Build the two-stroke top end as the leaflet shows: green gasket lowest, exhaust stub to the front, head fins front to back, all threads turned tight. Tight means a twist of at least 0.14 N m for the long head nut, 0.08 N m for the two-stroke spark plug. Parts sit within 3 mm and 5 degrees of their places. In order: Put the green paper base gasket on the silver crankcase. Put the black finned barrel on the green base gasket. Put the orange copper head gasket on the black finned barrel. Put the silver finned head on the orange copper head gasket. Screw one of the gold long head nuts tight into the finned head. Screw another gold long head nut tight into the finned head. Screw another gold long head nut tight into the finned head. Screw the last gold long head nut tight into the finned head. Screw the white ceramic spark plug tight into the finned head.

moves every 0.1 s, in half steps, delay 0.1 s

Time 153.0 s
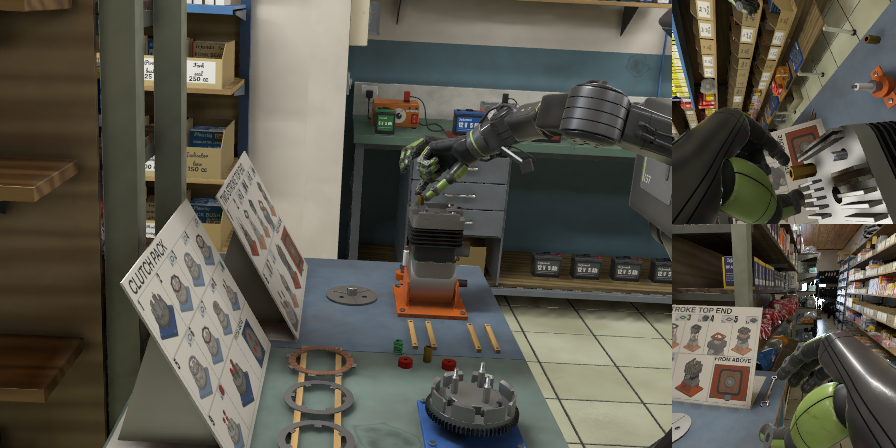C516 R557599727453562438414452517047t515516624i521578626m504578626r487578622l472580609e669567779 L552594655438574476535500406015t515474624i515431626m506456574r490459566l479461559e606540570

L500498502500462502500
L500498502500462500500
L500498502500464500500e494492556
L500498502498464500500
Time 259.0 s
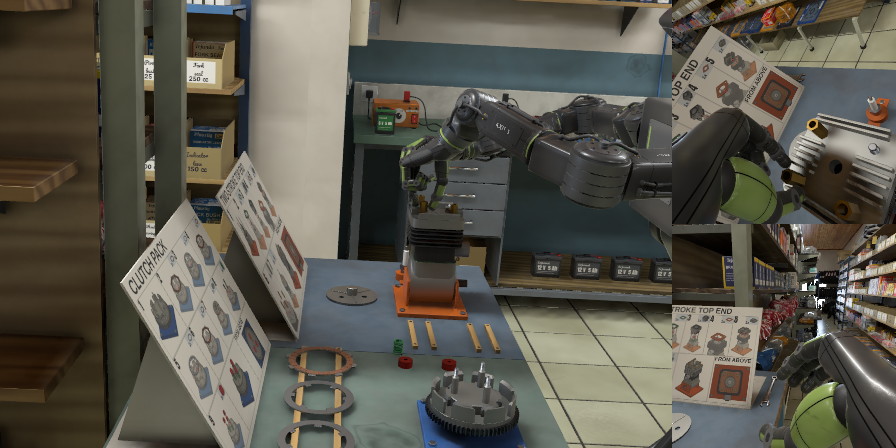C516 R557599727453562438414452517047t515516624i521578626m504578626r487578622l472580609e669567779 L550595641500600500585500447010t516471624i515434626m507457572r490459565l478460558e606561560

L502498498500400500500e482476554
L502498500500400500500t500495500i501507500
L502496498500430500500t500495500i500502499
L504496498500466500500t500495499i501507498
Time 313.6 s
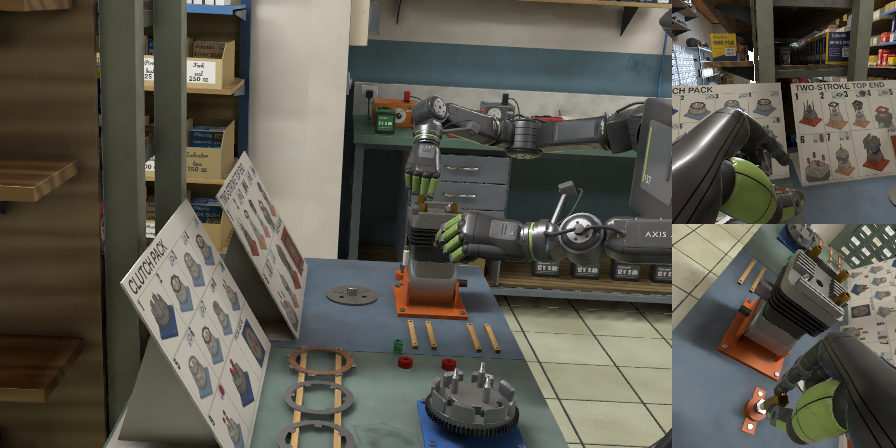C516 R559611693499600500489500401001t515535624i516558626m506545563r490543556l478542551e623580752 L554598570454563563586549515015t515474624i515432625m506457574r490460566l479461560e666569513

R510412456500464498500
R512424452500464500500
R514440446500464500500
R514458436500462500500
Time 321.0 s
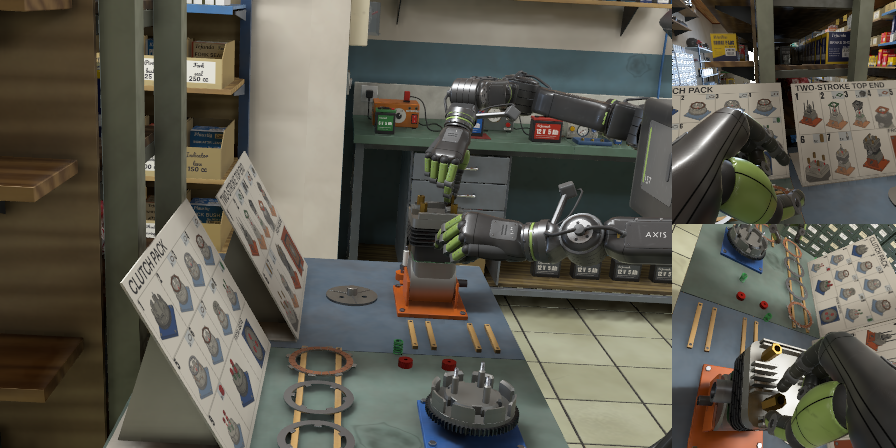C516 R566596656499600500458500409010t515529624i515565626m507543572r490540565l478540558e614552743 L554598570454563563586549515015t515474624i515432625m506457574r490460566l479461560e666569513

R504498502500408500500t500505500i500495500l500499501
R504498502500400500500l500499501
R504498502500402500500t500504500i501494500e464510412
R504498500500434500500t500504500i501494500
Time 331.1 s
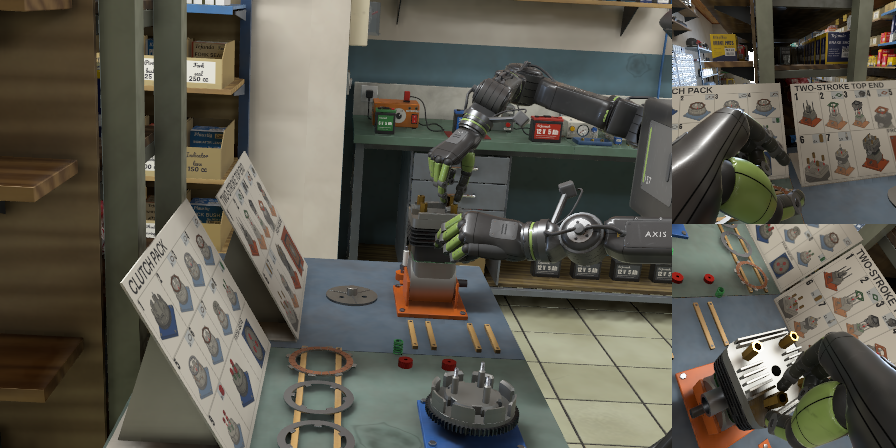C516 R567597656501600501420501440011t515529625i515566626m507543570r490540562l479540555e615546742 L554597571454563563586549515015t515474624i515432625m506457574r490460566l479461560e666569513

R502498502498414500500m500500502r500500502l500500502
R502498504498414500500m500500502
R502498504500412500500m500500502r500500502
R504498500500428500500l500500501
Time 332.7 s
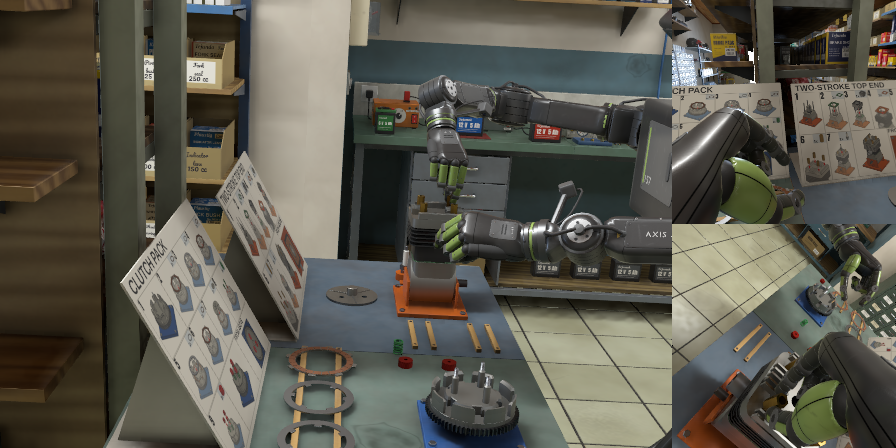C516 R566597655500600500519500402003t515533624i516559626m507543574r490540566l479539560e608558734 L554598570454563563586549515015t515474624i515432625m506457574r490460566l479461560e666569513

R502498504500570502500t501513496i502489496m500500498r500500498l500500498
R502496504500586500500t502522492i503483492m500500497r500500497l500500497
R502496504498586500500t503523492i504480491m500500497e524456532
R502496502498586502500i504479491m500500497r499500497l501500497
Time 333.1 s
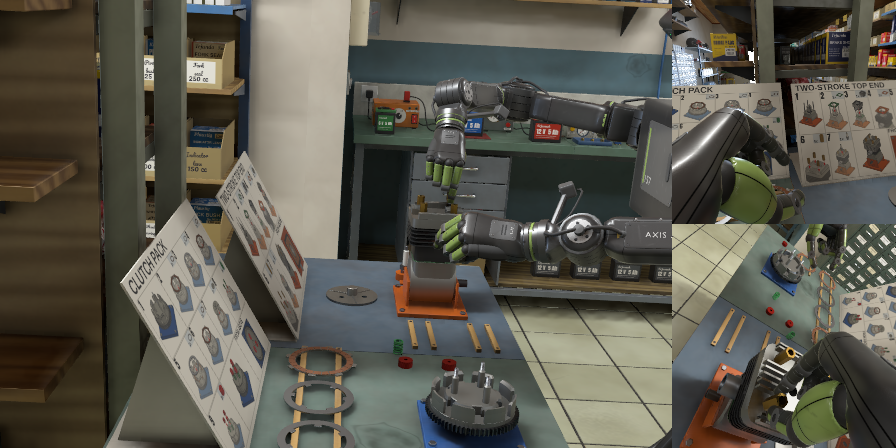C516 R566597655499600501486501401001t514534624i516557625m507543573r491540565l479539559e612555741 L554598570454562563586549515015t515474624i515432625m506457574r490460566l479461560e666569513

R504496500498584500500m500500497r499500497
R504496498498584500500t508519492i496480490m500500497r500500497l501501498
R500496502500586500500t510520492i502480491m500500497r500501497l500500498
R502496502500588500500
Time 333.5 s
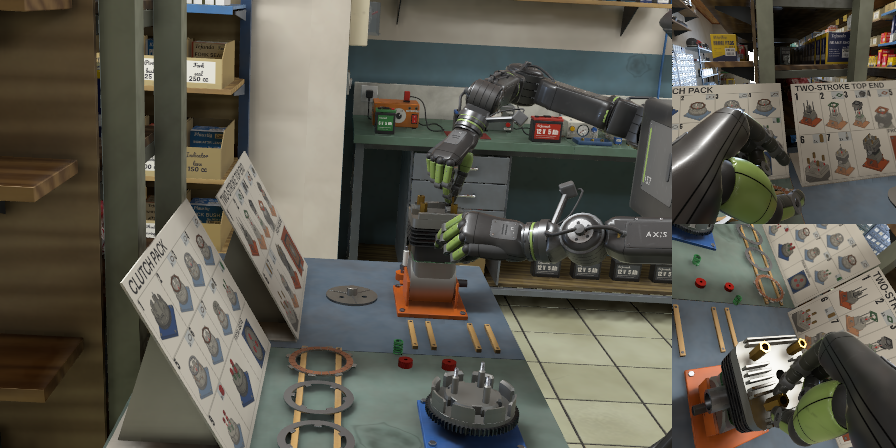C516 R566597655500600501425500433000t511536624i518557625m507543568r490540560l479539555e615545742 L555598570454562563586549515015t515474624i515432625m506457574r490460566l479461560e666569513

R502496502500590500500i504481492m500500498l500500498e482464444
R504496502498572502500t502510497i502491497m500500499l500501500
R504496500500540502500t497500500i499500500m500500501r500499501l500500501
R504496500500516500500t497498500i498502500
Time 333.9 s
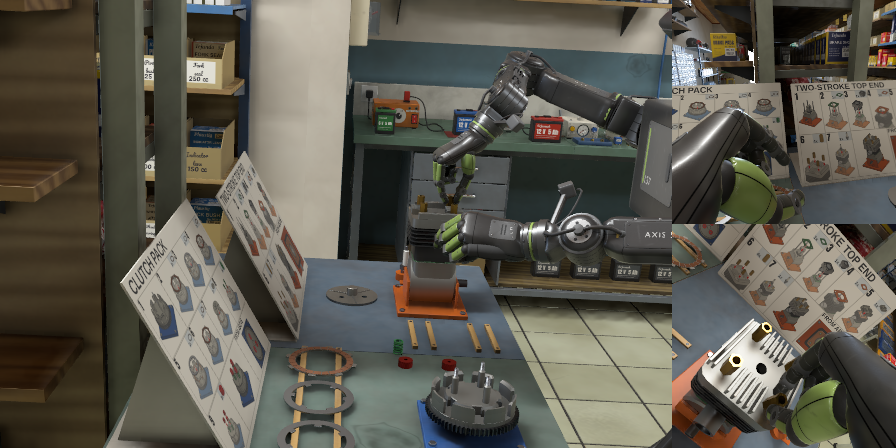C516 R566597656500600500401500488000t515535624i518557625m507543566r490541558l479540553e612538733 L554598571454563563586549515015t515474624i515432625m506457574r490460566l479461560e666569513

R502496502500510498500t499496500i499503500l501500501
R502498502500484498500t500495500i499505500m500500502r500500502l501500502
R502498502502444500500t501496500i499505499
R502500504500418500500t502498500i500503500m500500502r500500502l500499502e518524552
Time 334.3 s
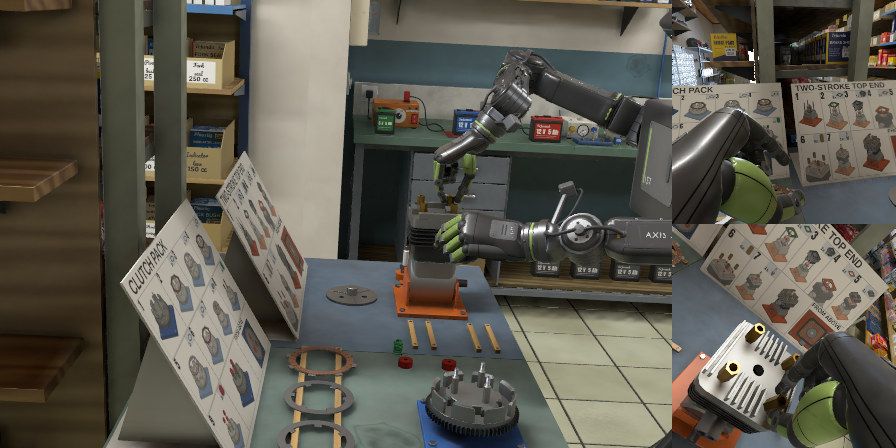C516 R566597655500600501400500491006t513531624i515561626m507543568r490540560l479539555e612538732 L554598570454562563586549515015t515474624i515432625m506457574r490460566l479461560e666569513

R502500504500412500500m499500502r500500502l500500502
R502498504500412500500m499500502r500500502l500500502
R502498502500416500500m500500502r500500502
R502498502498418500500m500500502r500500502l500500502
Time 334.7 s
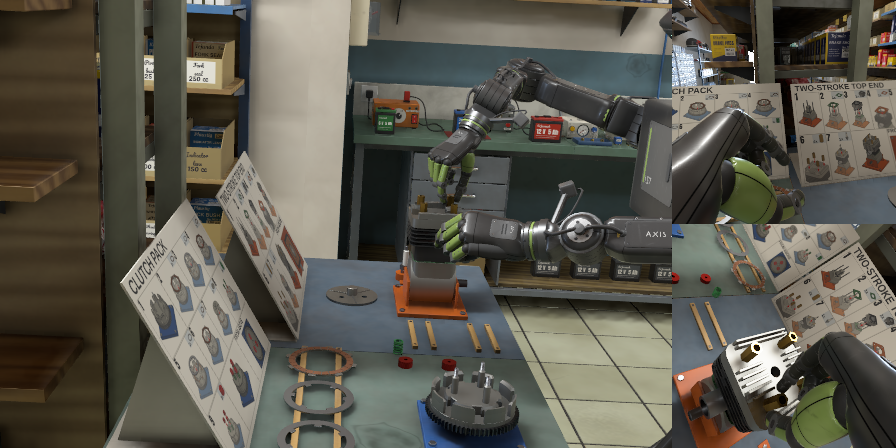C516 R566597656500600501424501435010t514529624i516565626m506543570r490540563l479539557e615544742 L555597571454563563586549515015t515474624i515432625m506457574r490460566l479461560e666569513

R502498502498416500500m500500502r500500502e486560496
R502500502500414500500m500500502r500500502
R502500502500412500500m500501502
R504498502500406500500t501504500i500494500
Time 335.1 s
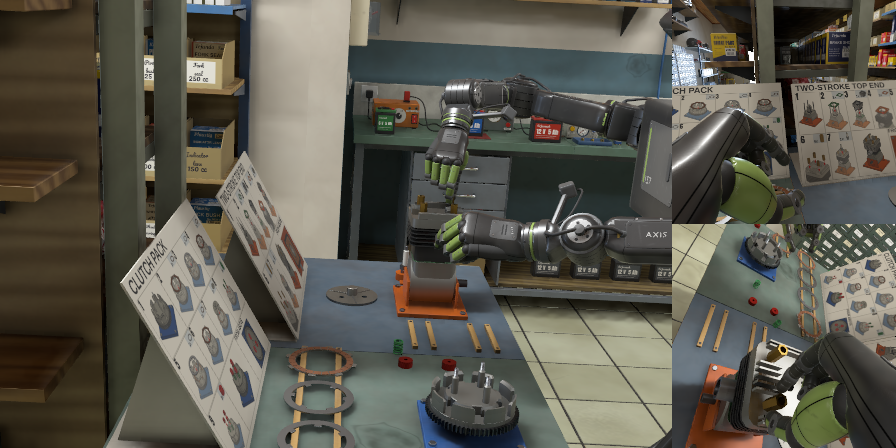C516 R566597655500600501476500403010t514529624i516565626m506543573r490540565l478539559e612555741 L554598570454563563586549515015t515474624i515432625m506457574r490460566l479461560e666569513

R504498502500398500500
R504498500500406500500i500494500
R504500500500442500500t500503500i500498499
R504498502500474502500t500505499i501493498e492492474
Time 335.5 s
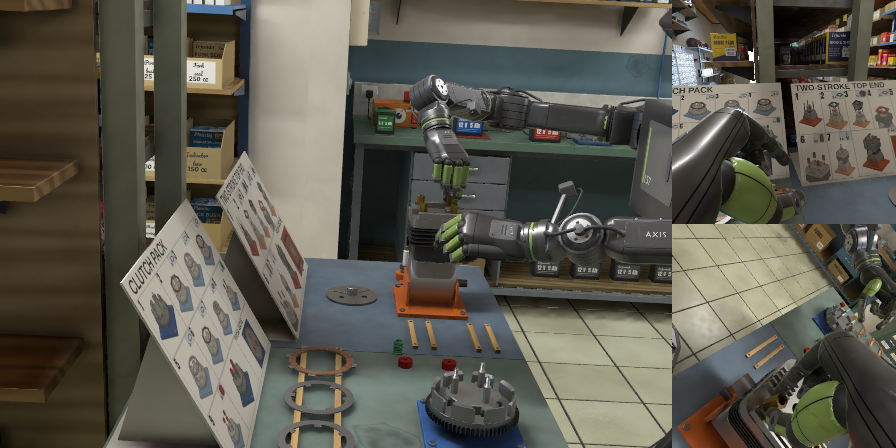C516 R566597655500600499544499410005t515532624i516559626m506544574r490540566l478539559e605560726 L554598570454563563586549515015t515474624i515432625m506457574r490460566l479461560e666569513

R504498506502488502500t501514496i502486495m500500497r500500497l501501498
R504498504502506500500t502518493i503482492
R502498502500546500500t502512496i502487495m500500497r500500497l501500497
R500498504500580502500t502512496m500500497r500500497l500500498
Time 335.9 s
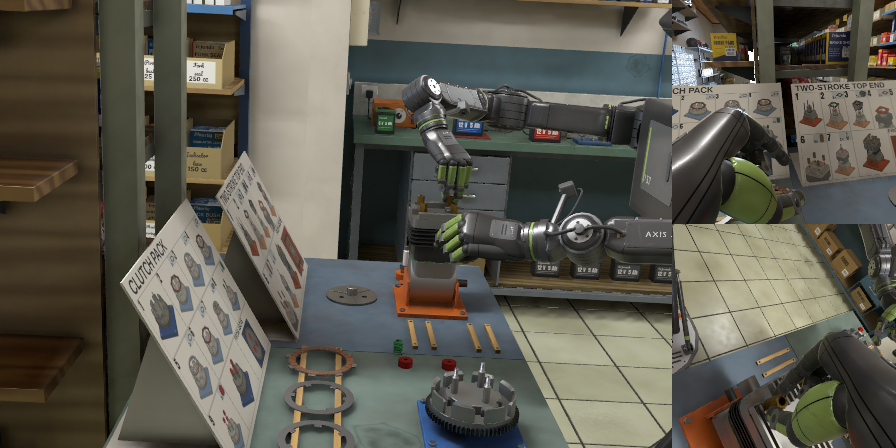C516 R566597655500600500553500415002t514533624i516556625m506544572r490540564l479540558e605560724 L554598570454563563586549515015t515474624i515432625m506457574r490460566l479461560e666569513

R500498506500592502500t502511497i502491497m500500497r500500497l500500498e530486572
R502496504500594500500t502512496i502488495m500500497r500500497l500500498
R502498504498592500500t503514495i503485494m500500497r500500497l500501498
R502498504498590502500t503517494i503482492m500500497l500501498e524458534
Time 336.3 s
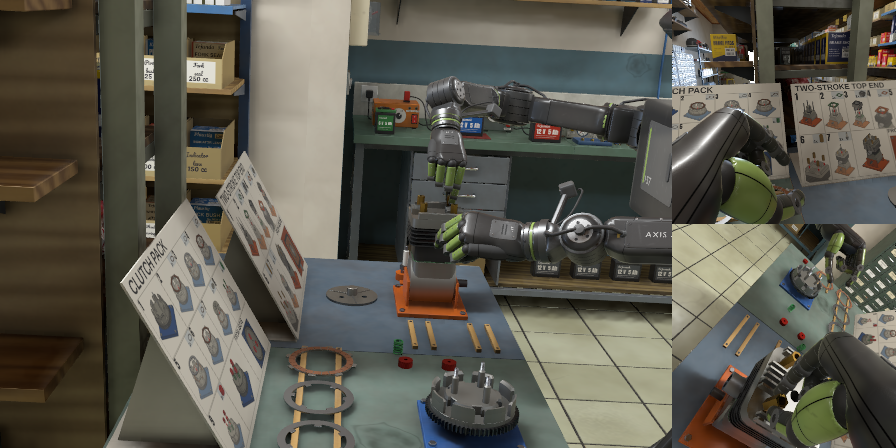C516 R566597655500600501493501400002t514534624i516557625m506544568r490540560l479540555e611557738 L555597570454562563586549515015t515474624i515432625m506457574r490460566l479461560e666569513

R502496504498588502500t503519493i503480491m500500497r500501498l500501498
R502496502498586502500i503479491m500500497l500501498
R504496502500584500500t504520493i501479490r499501498l500501498e498472488
R506496500500586500500t507519493i496480490m500501498r499501499e486486472
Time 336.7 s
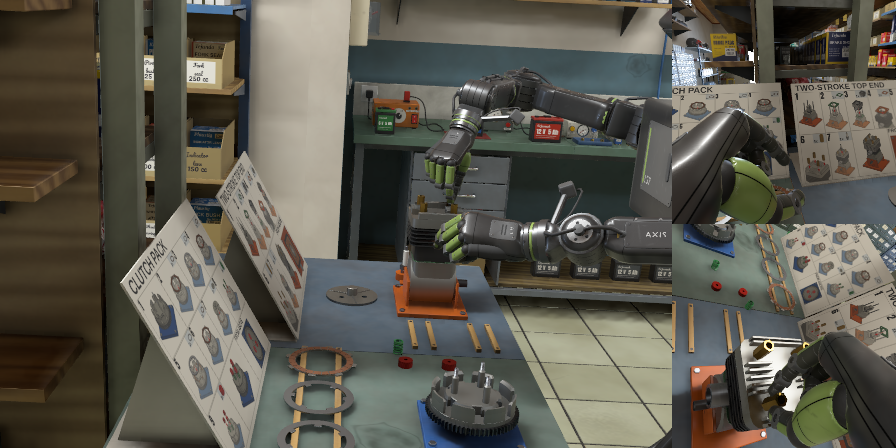C516 R566597656500600500440500420000t514535623i523555625m506544565r491541558l478541553e615548743 L554598570454563563586549515015t515474624i515432625m506457574r490460566l479461560e666569513

R502496502500590502500t510519493i500480490
R502496504500590502500t507517495i502482493
R504496502500566502500t502507498i499492497
R504496502502534502500t498500500i501500500m500499501
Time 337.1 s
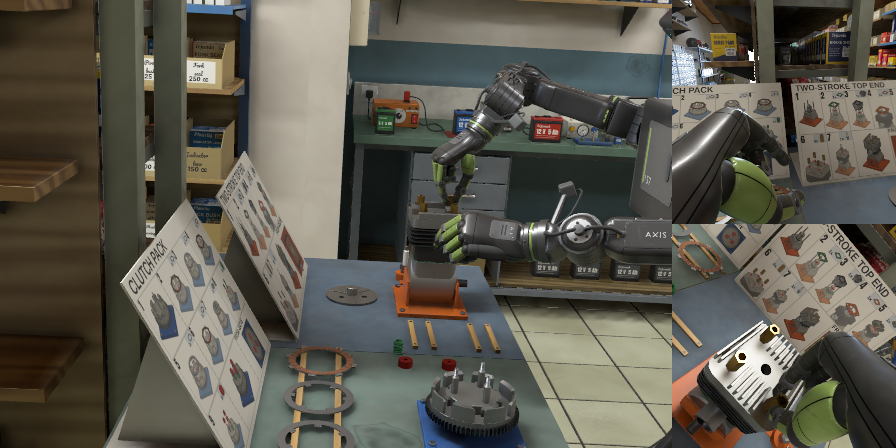C516 R566597655500600500402500479001t514535623i516557625m507545563r490542557l478542551e611545736 L554598570454563563586549515015t515474624i515432625m506457574r490460566l479461560e666569513

R504496502502514500500t498497500i501502500
Rt498495500i500503500
R502498502500476500500i500502499e506500514
R500498504500438500500t500499499
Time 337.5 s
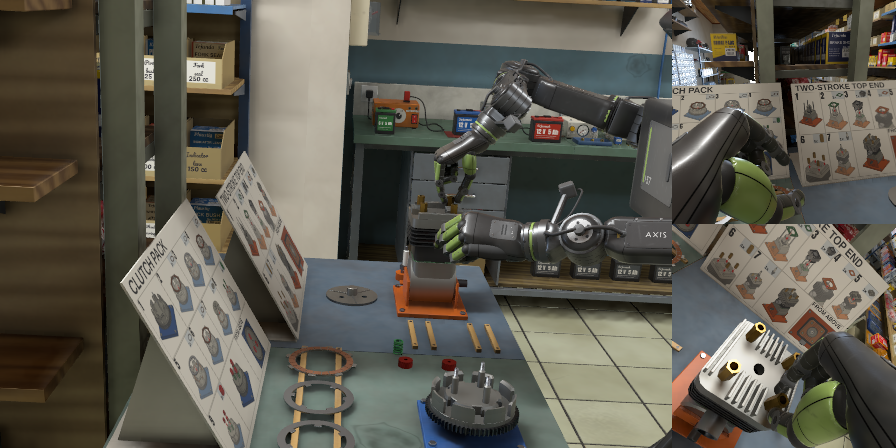C516 R566597655500600501400500495006t512532624i517560626m507544564r490542557l478542551e610544732 L554598570454563563586549515015t515474624i515432625m506457574r490460566l479461560e666569513

R500498504500416500500t501500500i500502500m500500502r500499501l500499501
R502500504500412500500t502500500i499503500m500500504r500499504
R502498504500412500500t502499501l501498505
R500498502500414500500t502499501i499502500m500499507r500500506l501499504
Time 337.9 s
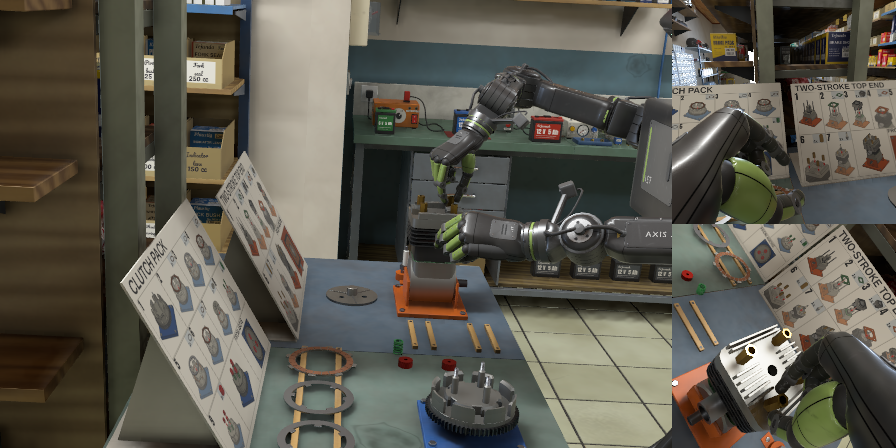C516 R566597656500600501416501445008t513530623i516563625m507544566r490541558l478541552e614548741 L554598571454563563586549515015t515474624i515432625m506457574r490460566l479461560e666569513

R500498500498414500500r500500505
R502498502498414500500m500500505r500500504l500500502
R504498502498412502500e482532474
R504498502500412502500l500500502
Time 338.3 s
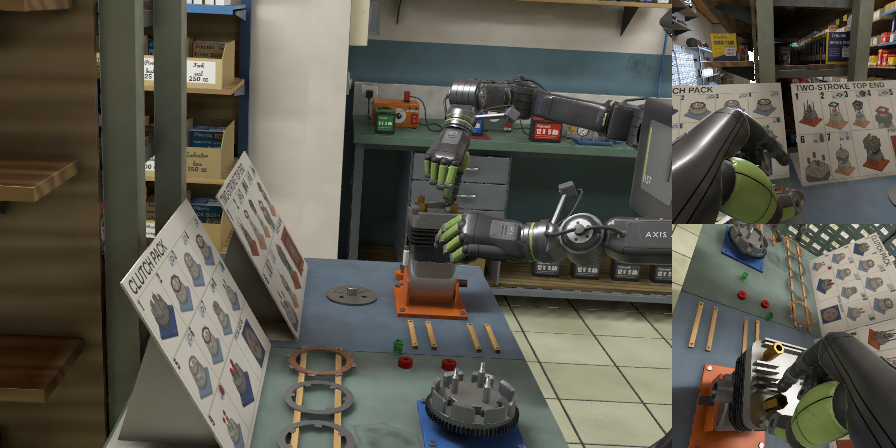C516 R566597655500600501466501406010t515529624i516565625m507543572r490540565l478540556e613556742 L554598570454563563586549515015t515474624i515432625m506457574r490460566l479461560e666569513

R504498502500434500500r500500501
R504498502500468500500l500500502
R502498502500492500500
hold
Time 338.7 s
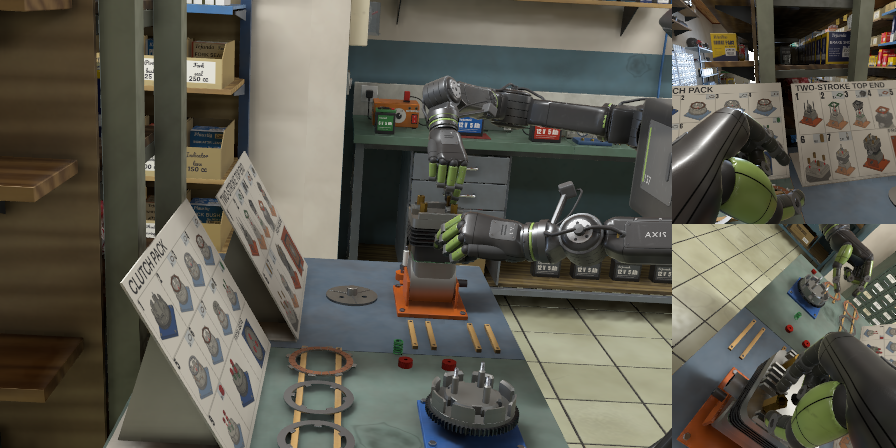C516 R566597655499600500511500401010t515529624i515565625m507544573r490540566l478540559e609560735 L554598570454563563586549515015t515474624i515432625m506457574r490460566l479461560e666569513

Rm500500501
R502500504500480500500
R504500504500450500500t500502500l501499500
R504498502502430500500t501505500i500497500
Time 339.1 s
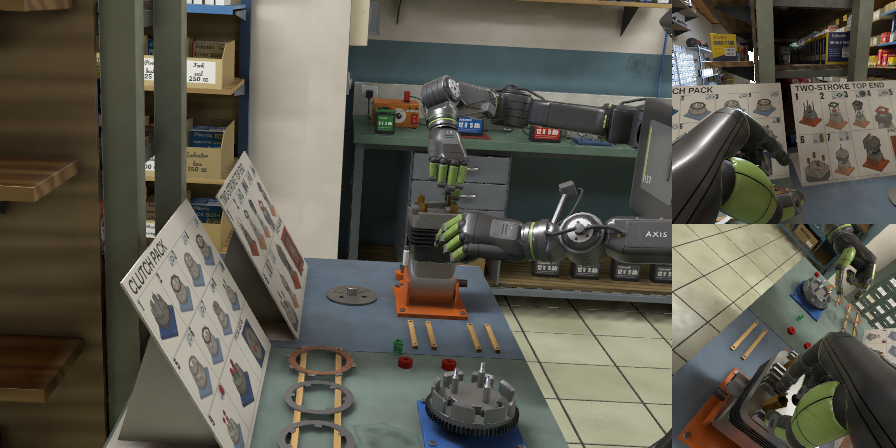C516 R566597655500600500513500401010t515529624i515565625m507544574r490540566l478540559e608560734 L555597570454563563586549515015t515474624i515432625m506457574r490460566l479461560e666569513

R504498500502426500500t500505500e476496424
R504498500500442500500t500505500i500496500
R504498502500468500500t500499500i500496501
R504498504500484500500t500499500i500496501
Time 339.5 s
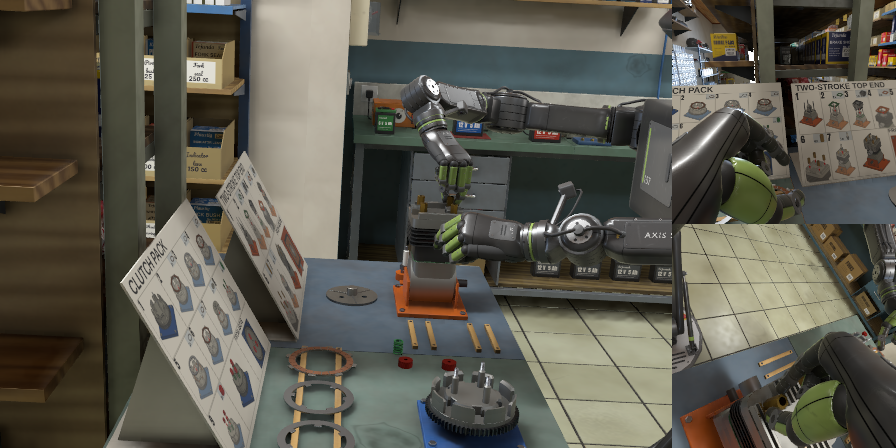C516 R566597655500600500561500421004t515533625i516562625m507544574r490540566l479539559e604560721 L554598570454563563586549515015t515474624i515432625m506457574r490460566l479461560e666569513

R502498504500490500500i501494500
R502498504500516500500i501493500
R502498502500554502500t500502499i500496499e514498556
R500498504500578502500t501512497i502489496m500500498r500500498l500501499
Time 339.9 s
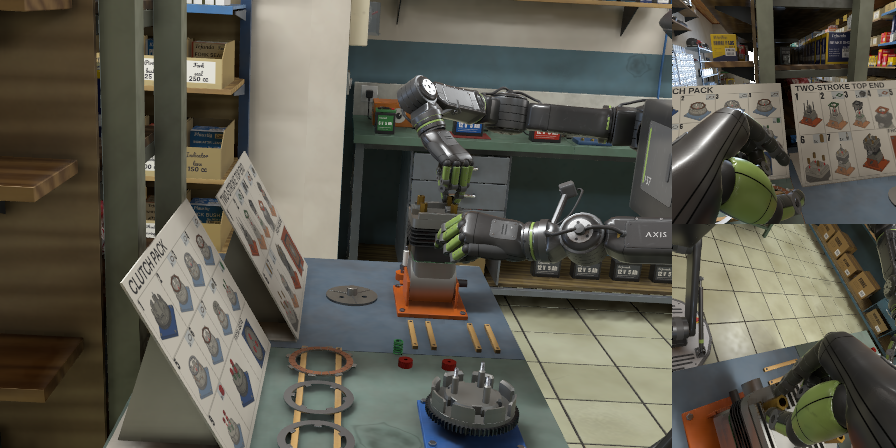C516 R567597655500600500563500423004t515532625i516557627m507544574r490540566l479539559e604560720 L554598570454563563586549515015t515474624i515432625m506457574r490460566l479461560e666569513

R500498504500586500500t502521493i504480491m500500497r500500497l500500497
R500498504498588500500t503525491i505475488m500500497r500500497l501500497e530488568
R500496504498588500500t503523491m500500497r500500497l501501497
R500496504498586502500i505477490m500500497r500500497l501501497
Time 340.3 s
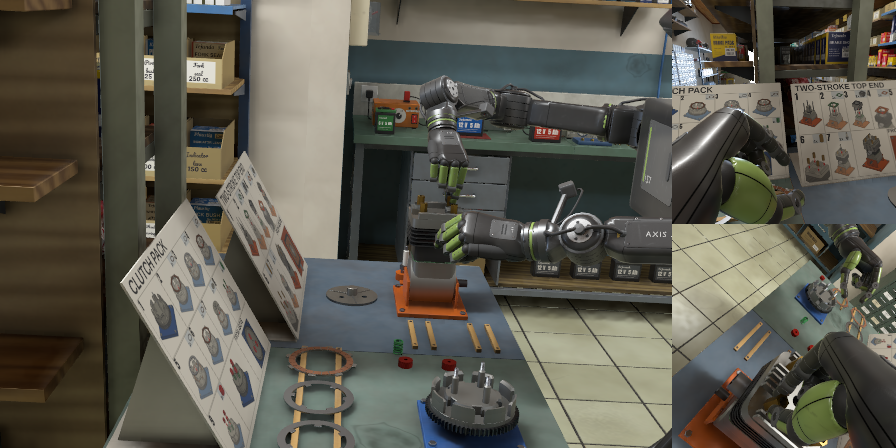C516 R566597655500600501509501400000t514536624i516554626m507544572r490540563l479539557e609559736 L554598571454563563586549515015t515474624i515432625m506457574r490460566l479461560e666569513

R500496504500586502500m500500497r500500497
R502496504500588500500t504521492i504478490m500500497r500500497l500500498
R502496504498588500500e510452504
R502496506498586502500m500500497r500501497l500501498
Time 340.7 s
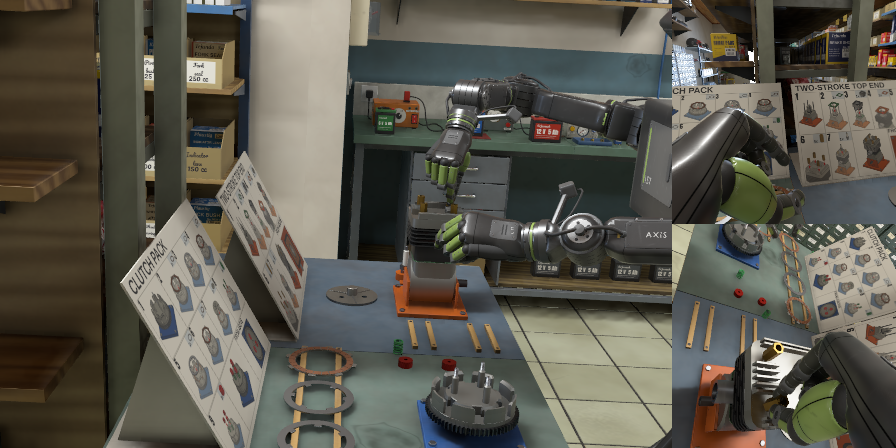C516 R567597655500600501448501415000t513537624i516554626m507544568r490540560l479540554e614552743 L554598570454562563586549515015t515474624i515432625m506457574r490460566l479461560e666569513

R502496504500586502500t506521492i504477489m500500497
R502498504500588502500m500500497l500501499
R504498504500588500500t507520493i504478490m500501498r500501499l500501499e480468446
R504496506500568500500t503510497i502489496m500501500
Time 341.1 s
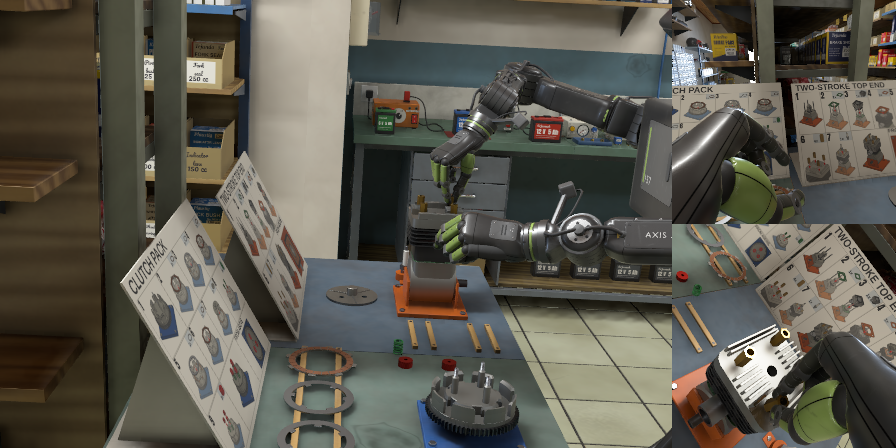C516 R566597655500600500411500455000t511537624i517554626m507544565r490541557l479541552e613544739 L554598570454562563586549515015t515474624i515432625m506457574r490460566l479461560e666569513

R504496506502536500500t500501500i501499500m500500501r500500501l500499500
R504498506502516500500t500499500i501501500r500499501l500499501
R504498506502510500500t500497499i500502499m500499501
R502498504502484500500t502492499i499508498m500499503r500500502l500500502
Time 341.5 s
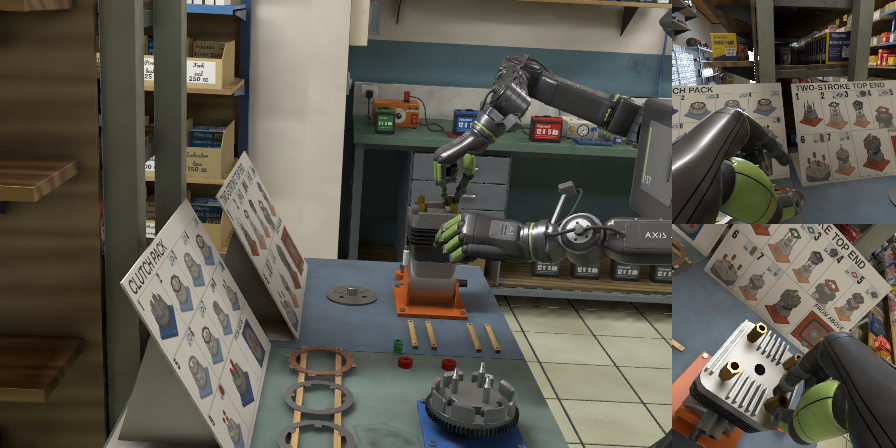C516 R566597655500600500400500494001t511535624i517558627m507544564r490541557l479541552e611541732 L554598570454562563586549515015t515474624i515432625m506457574r490460566l479461560e666569513

R502498504502446500500t503492500i499507498m500499505r500500504l500499504
R502498504500420500500t502497501i498506499r500499503l500499502
R502500504500412500500t502500501i499501500r500500502l501498503e520526550
R502498502500410500500m499500502r500500502l501499503
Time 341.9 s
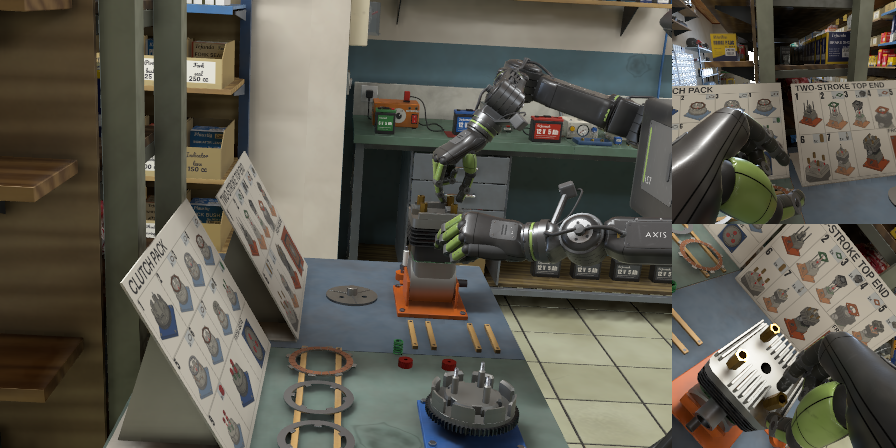C516 R567597656501600501407501463012t514527624i516566625m507543569r490541561l478540555e613544738 L554598570454563563586549515015t515474624i515432625m506457574r490460566l479461560e666569513

R500498500498412500500
R500498500498414500500m500500502r500500502l500500502
R502498502498416500500m500500502r500500502
R504498502500414500500m500500502l500500501
